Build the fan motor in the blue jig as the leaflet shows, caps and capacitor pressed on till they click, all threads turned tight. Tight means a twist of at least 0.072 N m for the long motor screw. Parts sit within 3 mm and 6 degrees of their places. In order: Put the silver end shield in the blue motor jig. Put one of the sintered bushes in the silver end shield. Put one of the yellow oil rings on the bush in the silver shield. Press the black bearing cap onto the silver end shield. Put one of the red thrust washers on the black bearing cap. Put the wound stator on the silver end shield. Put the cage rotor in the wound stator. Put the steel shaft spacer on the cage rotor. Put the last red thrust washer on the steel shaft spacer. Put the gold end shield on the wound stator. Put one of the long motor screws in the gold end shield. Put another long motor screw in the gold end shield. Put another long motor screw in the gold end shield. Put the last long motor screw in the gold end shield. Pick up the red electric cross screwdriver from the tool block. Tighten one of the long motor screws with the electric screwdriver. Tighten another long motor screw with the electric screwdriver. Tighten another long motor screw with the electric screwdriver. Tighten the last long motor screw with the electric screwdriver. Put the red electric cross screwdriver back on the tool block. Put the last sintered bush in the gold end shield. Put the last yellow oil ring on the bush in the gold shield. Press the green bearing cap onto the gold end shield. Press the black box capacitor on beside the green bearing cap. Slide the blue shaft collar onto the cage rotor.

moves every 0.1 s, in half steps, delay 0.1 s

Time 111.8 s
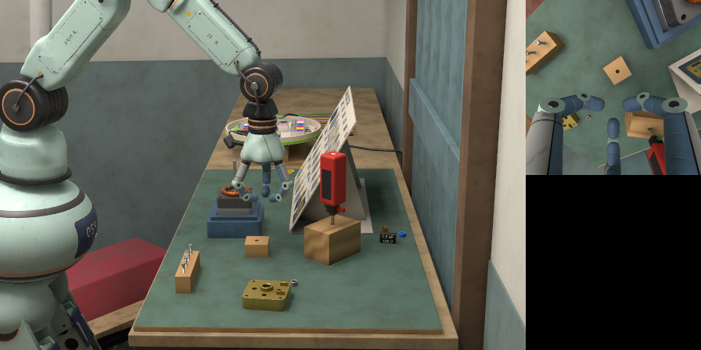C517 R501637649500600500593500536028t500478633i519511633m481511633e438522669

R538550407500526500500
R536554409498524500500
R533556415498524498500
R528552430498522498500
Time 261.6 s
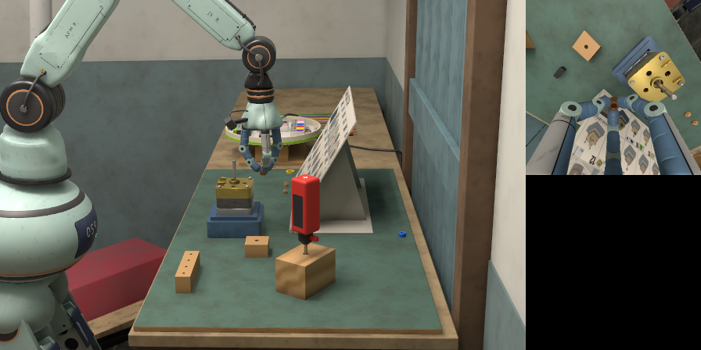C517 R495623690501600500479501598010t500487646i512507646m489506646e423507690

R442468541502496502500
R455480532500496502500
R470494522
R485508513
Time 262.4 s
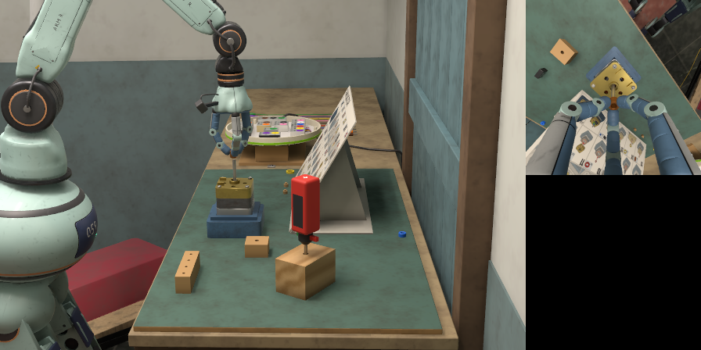C517 R482619699500600500476500597010t500487646i512507646m489506646e414502692

hold
R500500500
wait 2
R500502502
R500504502
R500506500
R500508500
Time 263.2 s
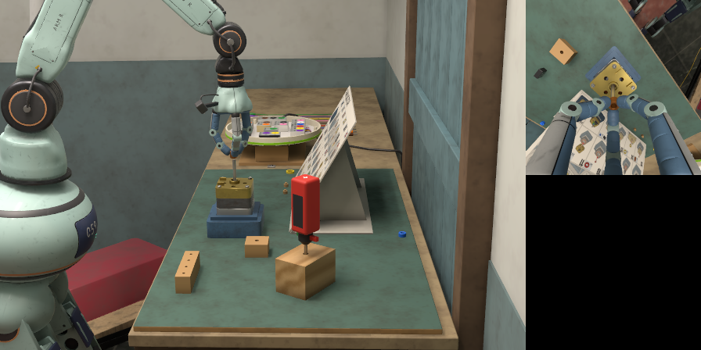C517 R482620699500600500476500597010t500487646i512507646m489506646e414502692

R500512500
R500512500
R500508500
R500504500
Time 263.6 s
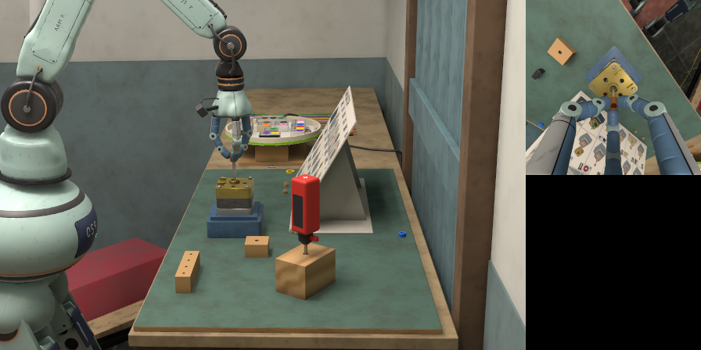C517 R482622699500600500476500597010t500487646i512507646m489506646e416503692

hold
hold
hold
R500514500
R500532500
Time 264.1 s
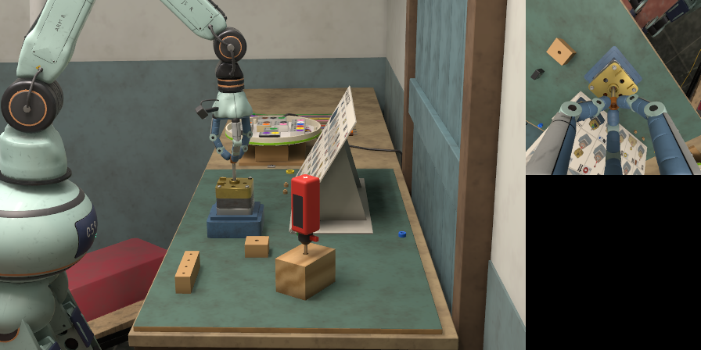C517 R482622699500600500476500597010t500487646i512507646m489506646e416503692

R502542500
R502542500
R500532500
R498522500
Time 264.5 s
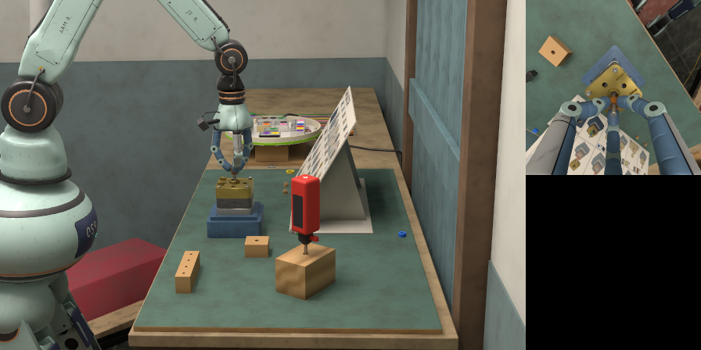C517 R482631699500600500476500597010t500487646i512507646m489506646e422506693

R500510500
hold
R500500500
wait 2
Rt500505498i493496496m506497497
Rt500501499i498499499m501499499
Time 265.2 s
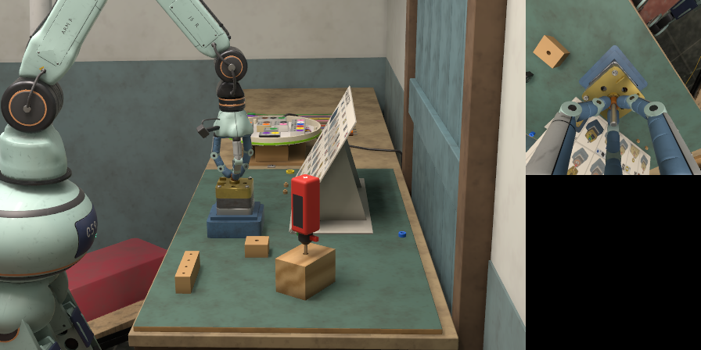C517 R482633699500600500476500597012t500486646i513507646m489506646e422507693

Rt500498500i501501500m499501500
Rt500496500i503502500m497502500
Ri503502500
Rm498501500
Rt500498500m498501500
Rm498501500
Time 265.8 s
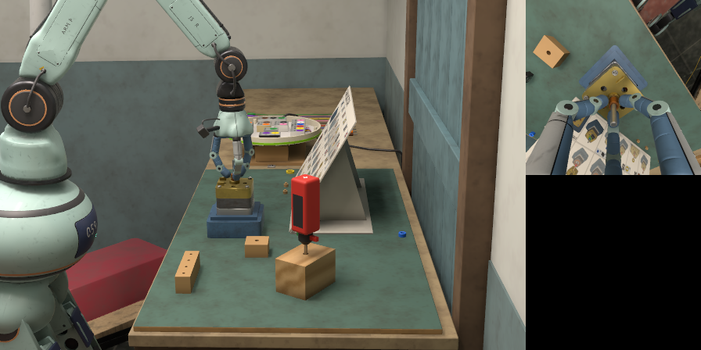C517 R482633699500600500476500597020t500482646i516509646m485508646e422507693

R500498500
R500492500
R500484500
R498484498m499501500
R498488498
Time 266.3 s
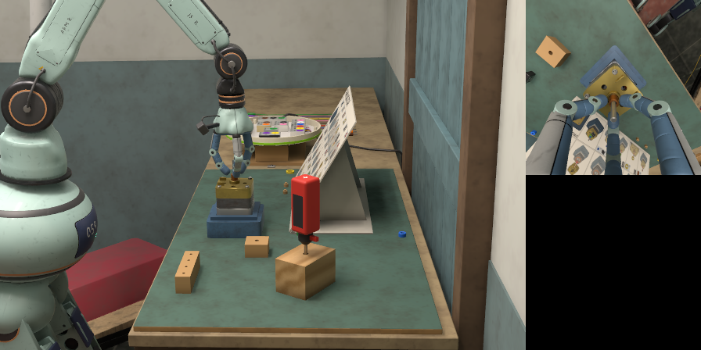C517 R482630699500600500476500597021t500482646i516509646m484509646e421506692

R498494500
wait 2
Rt500501500i499499500m501499500
Rt500504500i496498500m503498500
hold
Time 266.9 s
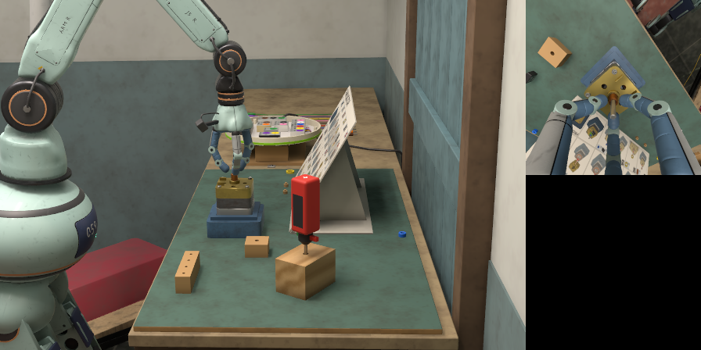C517 R481630699500600500476500597020t500482646i516509646m484509646e420505692

Rt500504500i496498500m503498500
Rt500503500i497498500m503498500
Rt500503499i495497498m504498499
Rt500500501i499499500m500500501
